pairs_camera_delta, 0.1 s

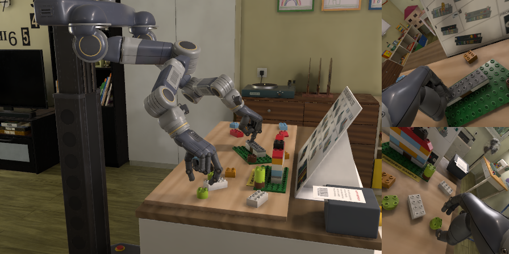R 30 139 1040, 1 97 24, 93 8 -37, 43, tips 15 18 125, 24 75 125, 7 76 125, -10 40 66, -21 39 60. L 232 47 1444, 2 97 24, -98 7 -19, 0, tips 21 -44 81, 18 -45 124, 6 -43 75, -10 -40 66, -22 -39 60. Base. Camera 456, -1 -97 -24

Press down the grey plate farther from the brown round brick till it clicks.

R: position x=+1 y=+1 z=+0 rotation rx=+0.0 ry=+0.0 rz=+0.1 thumb thumb_x=+0 thumb_y=+0 thumb_z=+0 index index_x=+0 index_y=-1 index_z=+0 middle middle_x=+0 middle_y=+0 middle_z=+0 ring ring_x=-1 ring_y=+0 ring_z=+0 little little_x=+1 little_y=+0 little_z=+0 | L: position x=-3 y=+19 z=+5 rotation rx=+0.4 ry=-0.1 rz=+0.9 thumb thumb_x=+0 thumb_y=+0 thumb_z=+0 index index_x=+0 index_y=-3 index_z=+1 middle middle_x=+0 middle_y=+0 middle_z=+0 ring ring_x=+0 ring_y=+0 ring_z=+0 little little_x=+0 little_y=-1 little_z=-1 | base forward=+0 left=+0 turn_left=+0.0
